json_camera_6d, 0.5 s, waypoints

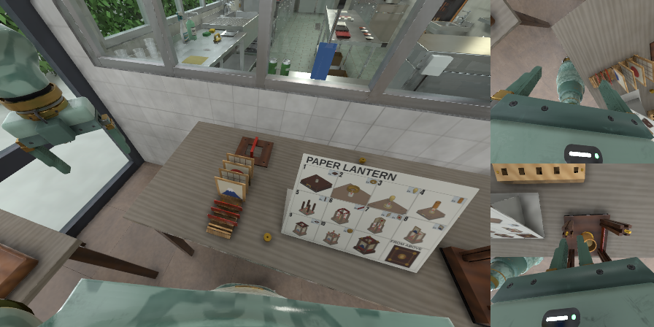R 688 162 331, 2 51 86, 100 5 -5, 19. L -338 -15 371, 0 64 77, 87 -38 32, 110. Base. Camera 1411, 0 -64 -77
{"right": {"position": [0.688, 0.162, 0.331], "rotation": [0.069, -0.859, 0.507, 0.997, 0.050, -0.051], "gripper": 0.019}, "left": {"position": [-0.338, -0.015, 0.371], "rotation": [-0.501, -0.662, 0.558, 0.866, -0.384, 0.321], "gripper": 0.110}, "base": [0.000, 0.000, 0.000]}

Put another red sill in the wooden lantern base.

{"right": {"position": [0.495, 0.104, 0.374], "rotation": [-0.260, -0.835, 0.485, 0.965, -0.201, 0.170], "gripper": 0.019}, "left": {"position": [-0.338, -0.015, 0.371], "rotation": [-0.501, -0.662, 0.558, 0.866, -0.385, 0.320], "gripper": 0.110}, "base": [0.000, 0.000, 0.000]}
